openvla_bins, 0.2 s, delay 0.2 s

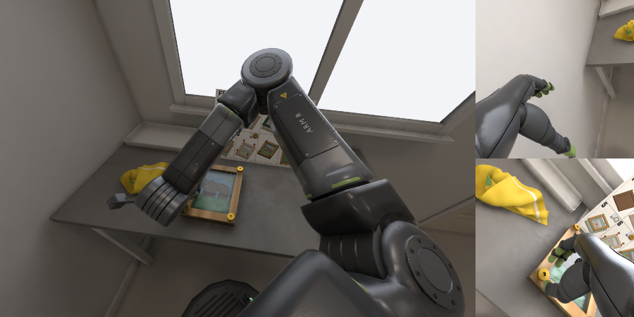R -170 140 500, -6 70 71, -9 -71 70, 31, tips 14 24 124, 24 70 125, 6 70 125, -10 41 66, -21 40 59. L -490 195 33, -6 70 71, 59 60 -55, 96, tips 15 12 123, 21 -106 124, 4 -106 125, -13 -107 122, -28 -104 102. Base. Head -36 41. Camera 539, 6 -70 -71

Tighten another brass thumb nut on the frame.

127 134 135 128 128 128 84 128 128 128 128 128 128 128 128 128 128 128 128 128 128 128 128 128 128 128 128 128 255 128 128 128 128 128 128 128 128 128 128 128 128 128 128 128 128 128 128 128 128
